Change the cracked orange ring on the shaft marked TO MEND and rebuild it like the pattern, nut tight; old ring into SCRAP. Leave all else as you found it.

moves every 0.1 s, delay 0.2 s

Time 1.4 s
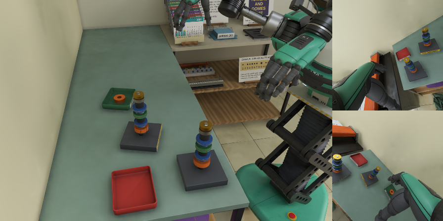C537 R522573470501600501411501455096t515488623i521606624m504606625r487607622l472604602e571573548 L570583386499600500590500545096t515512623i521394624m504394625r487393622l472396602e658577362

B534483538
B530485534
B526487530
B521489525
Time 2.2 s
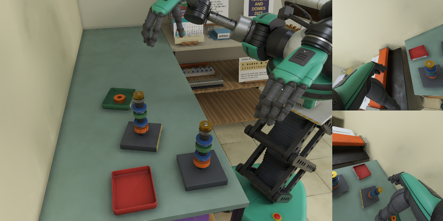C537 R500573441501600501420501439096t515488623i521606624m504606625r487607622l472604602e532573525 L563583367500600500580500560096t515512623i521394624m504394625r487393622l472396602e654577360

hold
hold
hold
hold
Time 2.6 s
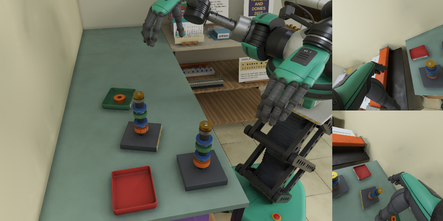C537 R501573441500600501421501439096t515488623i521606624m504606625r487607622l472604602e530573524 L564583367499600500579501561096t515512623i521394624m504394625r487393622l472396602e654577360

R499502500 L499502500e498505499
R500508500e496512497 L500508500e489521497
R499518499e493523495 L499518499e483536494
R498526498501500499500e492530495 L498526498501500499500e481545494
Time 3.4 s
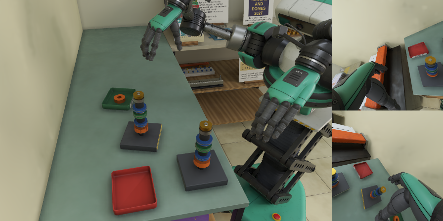C537 R499587440501600502421502439096t515488623i521606624m504606625r487607622l472604602e526588522 L562596366500600501579499561096t515512623i521394624m504394625r487393622l472396602e645600357

R502515502e494523496 L502515502e484531498
R502511501e494520495 L501511501499500500500e485526498
R503503501499500501500e496514494 L501504501e489514498
R503498501 L502499502
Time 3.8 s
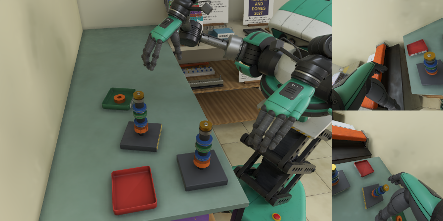C537 R500593440501600501421502439096t515488623i521606624m504606625r487607622l472604602e523599520 L563603366500600500579500561096t515512623i521394624m504394625r487393622l472396602e639613356

R502497501500500500500
hold
L501501500500500500500
hold
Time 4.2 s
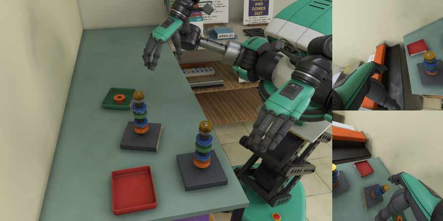C537 R500593440500600500421501439096t515488623i521606624m504606625r487607622l472604602e523600519 L563602367500600500579500561096t515512623i521394624m504394625r487393622l472396602e637614355

R499501500 L499501499
Ri501500500m501500500r500484501l500495502
Ri502500500r500456492l502471507
Ri502500500m502500500r502438465l506442491
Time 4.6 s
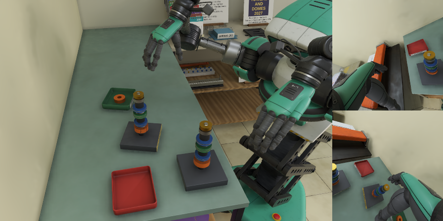C537 R500593441501600501421501439096t515488623i521606624m504606625r487603622l472603603e523600519 L563603367500600500579500561096t515512623i521394624m504394625r487393622l472396602e637614355

Rr503453448l507442463
Rr502479458l505467455
hold
Rl500500489
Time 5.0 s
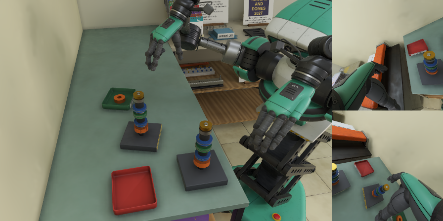C537 R500593441501600501421501439096t515488623i523606624m506606625r490540574l479538573e523600519 L563603367500600500579500561096t515512623i521394624m504394625r487393622l472396602e637614355

R500500500t500501500i500495501m500498500r500500496l500501494
R498501499500504500500t500507501i500490501m500493500
R495502499500509500500t500511501i501486501m500488500e503492503
R493503499500514500500t500514501i501488500m500488500e504488502
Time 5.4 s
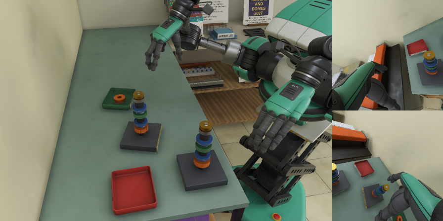C537 R500593441501600501420501440096t515489623i523602625m506605625r490540568l478539561e523600519 L563603367500600500579500561096t515512623i521394624m504394625r487393622l472396602e637614355

R492504499500517500500t500513500i500489500m500488500e504489501
R491505498500518500500t500511500i500496500m500488500e504489498
R490504498500518500500t500506500i500495500m500495500e505487497
R490505498500518500500t500504500m500496500e505487495
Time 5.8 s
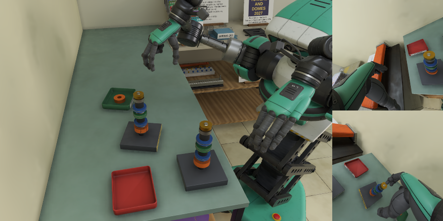C537 R497595440501600501409501458068t515505624i524586626m506590625r490540567l478539559e524596520 L563603367500600500579500561096t515512623i521394624m504394625r487393622l472396602e638614355

R491504499500518501500t500509500i500496500m500497500r500501499e505487494
R491504499500518501500t500501500i500499500m500499500e505488493
R491504498500518500500m500499500e506487491
R491505498500518500500i500501500e506487490
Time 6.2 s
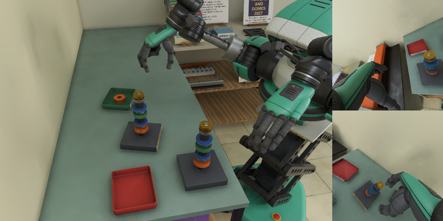C537 R492597439500600500401501485055t515513624i524583626m506584625r490540566l478539559e526590518 L563603367500600500579500561096t515512623i521394624m504394625r487393622l472396602e638614355

R491505498500518500500e506488489
R491504499500518500500e506489487
R490504499500518500500e507489486
R490505498500518500500e507490484
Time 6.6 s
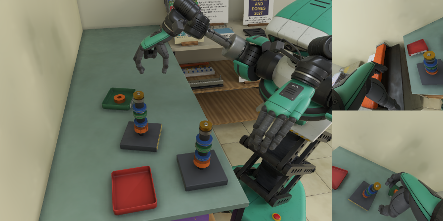C537 R488599439501600500401501512058t515510624i524583626m506583625r490541566l478539559e529585513 L563603367500600500579500561096t515512623i521394624m504394625r487393622l472396602e638614355

R491504498500518501500e508490483
R491505498500517500500e508491481
R491504499500517500500e508492480
R491504499500518500500e508494478
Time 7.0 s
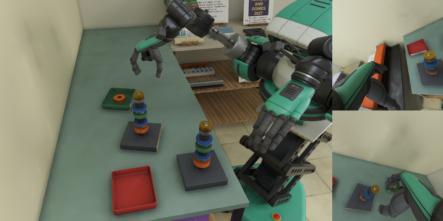C537 R484601438500600500408500539058t515510624i524583626m506583625r490541566l478539559e532580506 L563603367500600500579500561096t515512623i521394624m504394625r487393622l472396602e638614355

R491505498500518500500e508496476
R491507498500518500500
R491510499501518501500 L500500500
R491517499501516501500
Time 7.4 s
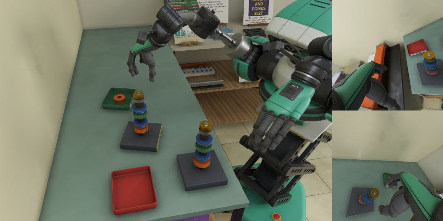C537 R480603437501600500422501562058t515510624i524583626m506583625r490541566l478539559e536578497 L563603367500600500579500561096t515512623i521394624m504394625r487393622l472396602e638614355

R492522499500514500500
R495521499500509500500
R498516500500504500500
R500509501
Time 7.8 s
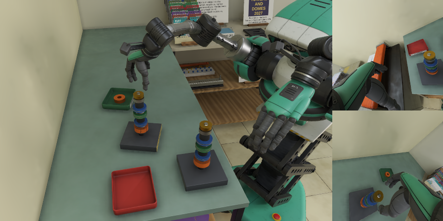C537 R476612436500600500439500579058t515510624i524583626m506583625r490541566l478539559e535583487 L563603367500600500579500561096t515512623i521394624m504394625r487393622l472396602e638614355

hold
hold
hold
hold
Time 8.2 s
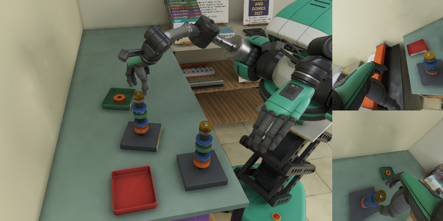C537 R476614437500600500439500579058t515510624i524583626m506583625r490541566l478539559e535584488 L563603367500600500579500561096t515512623i521394624m504394625r487393622l472396602e638614355

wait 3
R500505499t500505500i500496500m500495500
R499511498i500495500
R499514499t500505500i500495500m500495500
R500513500t501511499i499495500m500495499
R500508500t500501500i500499500m500499500
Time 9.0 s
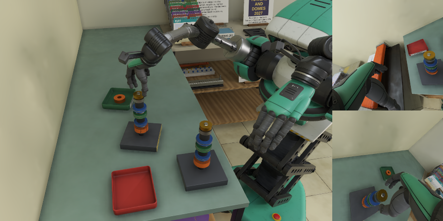C537 R476617436500600500439500579052t515513624i524580626m506580625r490541566l478539559e534585488 L563603367500600500579500561096t515512623i521394624m504394625r487393622l472396602e638614355

hold
hold
Rt500502500i500497500m500497500
Rt500504500i500495500m500495500
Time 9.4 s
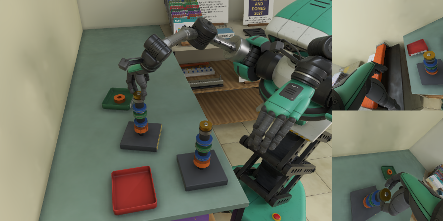C537 R476620436500600500439500579045t515517624i524577626m506577625r490541566l478539559e533586489 L563603367500600500579500561096t515512623i521394624m504394625r487393622l472396602e638614355

Rt500505500i500495500m500495500
Rt500504500i500494500m500495500
Rt500504500i500495500m500495500
Rt500504500i500496500
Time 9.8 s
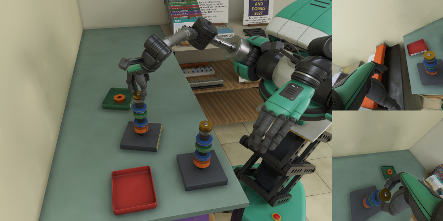C537 R476620436500600500439500579038t515520624i524573626m506573625r490541566l478539559e533586489 L563603367500600500579500561096t515512623i521394624m504394625r487393622l472396602e638614355

Rt499500500i500499500m501500500
Rt501517496i499491498m500492497r500500499l501500499
R501500500t503534487i498482494m500484493r500500497l501500497
Rt506546478i497475491m499477490
R500499501500498500500i497476491m499478490r500500497
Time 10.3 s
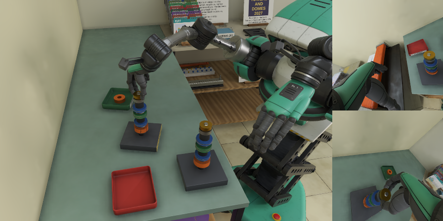C537 R476621436500600500439500579029t515524624i524568625m506569625r490541565l479539558e533586489 L563603367500600500579500561096t515512623i521394624m504394625r487393622l472396602e638614355

R500499501500485500500t505545477i496474490m499476489r500500497l501500498
R500499500500472500500l501501498
R500499501500466500500t503544478r500500497l500501498
R500499500500464500500t501538483i496479492m497479491l500500498
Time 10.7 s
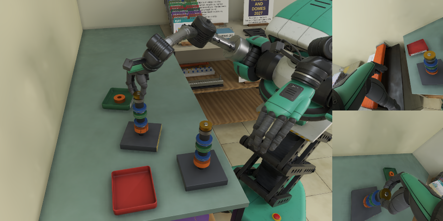C537 R476621436500600501424500565027t518526624i525567625m508568625r490540561l479540555e532584496 L563603367500600500579500561096t515512623i521394624m504394625r487393622l472396602e638614355

R500499500500457500500t500532488i497483495m497484494r500501497l500500498
R500499500500449500500t500529490i497485496m497485495l500501498e496506550
R500499501499446501500t501530489i498484495m499484494r500501498l500501498
R500499501499450501500t501524492i498487496m499487495
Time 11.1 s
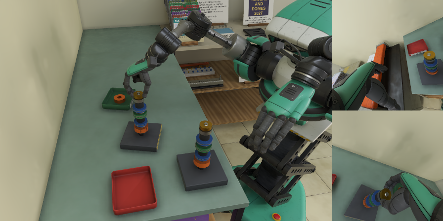C537 R476621436500600501400500506027t516525624i524567625m506568625r490541558l479541553e529585514 L563603367500600500579500561096t515512623i521394624m504394625r487393622l472396602e638614355

R500498501500469500500t500508498i500496499m500496499r500499500l500499500
R499498501500488500500t500499500i500501500m500501500r500500501l500499501
Ri500501500m501502500r500500501
R500499501t499499500i500502500m501502500
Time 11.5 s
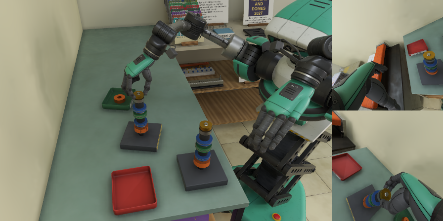C537 R476620436500600501409500458030t517523624i524568626m506569625r490541557l478540552e527590525 L563603367500600500579500561096t515512623i521394624m504394625r487393622l472396602e638614355

Rt499499500i500502500m500502500
Rt499495500i500505500m500505500r500500501l501500501
R500500500t498496500i499504500m500504500r500498503l501499504
Rr500498503
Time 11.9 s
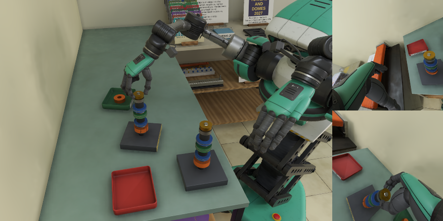C537 R476620436500600500409500458036t517521624i525571626m506572625r490541558l478540553e528590525 L563603367500600500579500561096t515512623i521394624m504394625r487393622l472396602e638614355

Ri499502500m500501500r500498503
R500500500500503500500r500500502l500500502
R500500500500519500500r500500502
R501500500500536500500r500500502l500500502
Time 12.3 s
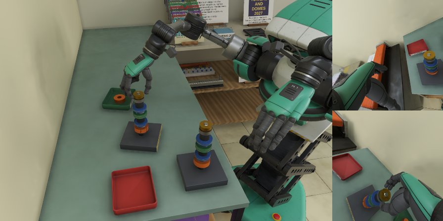C537 R476620436500600500409500459042t515518624i523574626m507575625r490539562l479539556e527590525 L563603367500600500579500561096t515512623i521394624m504394625r487393622l472396602e638614355

R502499499500543500500r500500502e505483467
R501500499500545500500l500500502
R500499500500545500500r500501501
R500501500500545499500
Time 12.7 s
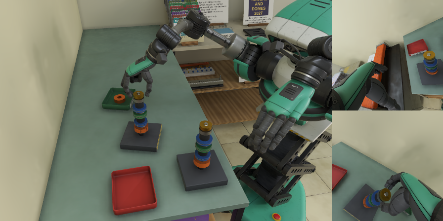C537 R476620436500600500400500509042t515518624i523575626m507575625r491539564l479539559e529586516 L563603367500600500579500561096t515512623i521394624m504394625r487393622l472396602e638614355

R500501500500545499500r500501501
R501500499501542500500
R502500499501526500500
R501500500
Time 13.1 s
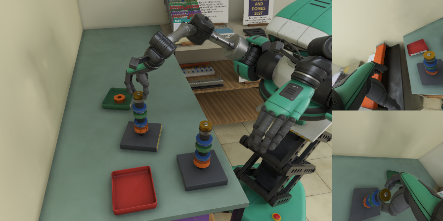C537 R475620436500600500433500574042t515518624i523575626m507575625r491540566l478539560e532585492 L563603367500600500579500561096t515512623i521394624m504394625r487393622l472396602e638614355

R500499502500501500500
hold
R501500499
R505500493
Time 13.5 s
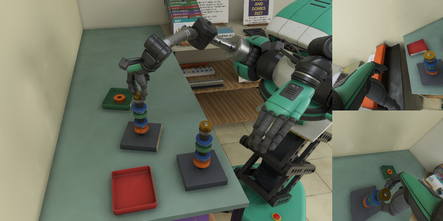C537 R476620436500600500439500580042t515518624i523575626m507575625r491540566l478539560e533586489 L563603367500600500579500561096t515512623i521394624m504394625r487393622l472396602e638614355

R507500487
R494500488
R479500490i500496499
R473501494m500494499
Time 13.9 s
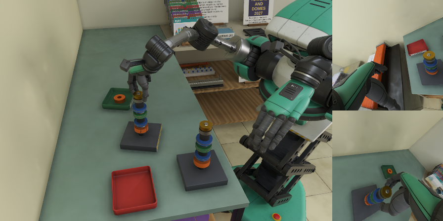C537 R477620434500600500440500580047t515518624i524579626m506580626r491540566l478539560e534586487 L563603367500600500579500561096t515512623i521394624m504394625r487393622l472396602e638614355

R486501506
R503499520i500501500m500499500
R512497528m500501500
R524498523e495482543
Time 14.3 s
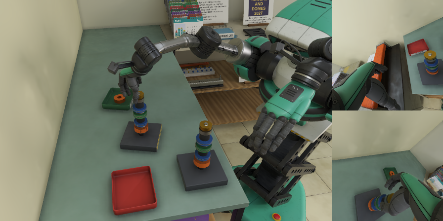C537 R470621435500600501439500579042t515518624i523575625m506574625r491540566l478539560e534588484 L563603366500600500579500561096t515512623i521394624m504394625r487393622l472396602e638614355

R537499514t495505499e503479537
R526500496t494509499
R500499473t498504500
R480501469t500501500
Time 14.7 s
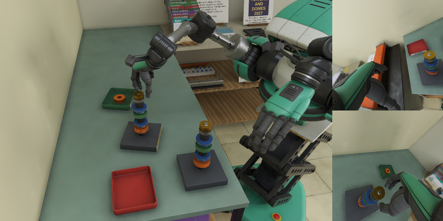C537 R481620441499600500439500579044t515517624i523575625m506576625r491540566l478539560e533582497 L563603367500600500579500561096t515512623i521394624m504394625r487393622l472396602e638614355

R471502480
R469501489i500494500
R481499503i500498500m500495499
R499499517m500499500
